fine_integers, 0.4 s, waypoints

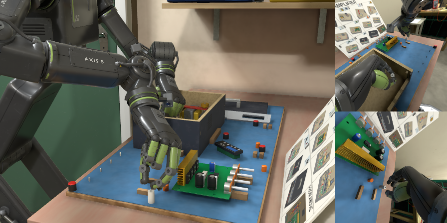R 396 -454 59, -23 -38 -89, 86 -52 0, 16, tips 15 31 124, 24 62 125, 6 63 126, -10 41 66, -21 39 60. L 347 -164 74, -31 -32 -89, -72 69 0, 1, tips 15 -35 124, 16 -59 125, 7 -44 67, -10 -41 60, -21 -40 54. Base. Camera 532 -1081 390, -16 94 -29, 99 16 -1
39580,-45369,5880,24857,14027,-5882,1611,1473,3138,12445,2350,6238,12544,631,6261,12550,-960,4068,6589,-2130,3941,5983,34710,-16351,7425,10610,-24818,2493,126,1523,-3506,12398,1575,-5866,12508,687,-4397,6717,-1007,-4148,6000,-2120,-4007,5447,0,0,0

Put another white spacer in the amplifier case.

39581,-45337,5890,24865,14167,-5718,6476,1513,-997,12376,1804,10373,12447,596,4255,7968,-964,4070,6521,-2111,3951,5985,34680,-16297,7485,10612,-24827,2627,0,1599,-3874,12307,1681,-5533,12422,683,-4401,6733,-1019,-4155,5992,-2109,-4063,5375,-7,-1,-1
